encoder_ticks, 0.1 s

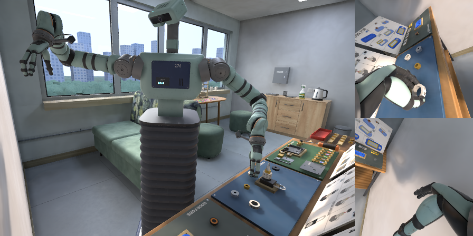R joints -22 93 47 118 117 -91 53, 358 -431 399, 0 0 -100, 100 0 0, 81, tips 13 -10 103, 18 89 104, 3 90 105. L joints -20 57 -10 119 49 -51 32, 307 364 26, 0 0 -100, -98 19 0, 25, tips 13 -21 104, 20 -58 105, 5 -58 105. Torso joints 365. Base. Camera 989 58 421, -97 -2 -25, -3 100 4
1801,3109,2585,3395,3378,1015,2654,81,13,-10,103,18,89,104,3,90,105,1820,2700,1930,3403,2608,1472,2417,25,13,-21,104,20,-58,105,5,-58,105,365,0,0,2048

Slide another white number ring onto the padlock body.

1801,3109,2584,3395,3378,1015,2654,81,13,-10,103,18,89,104,3,90,105,1828,2796,1918,3416,2706,1529,2328,10,14,-36,100,19,-50,103,5,-52,102,365,0,0,2048
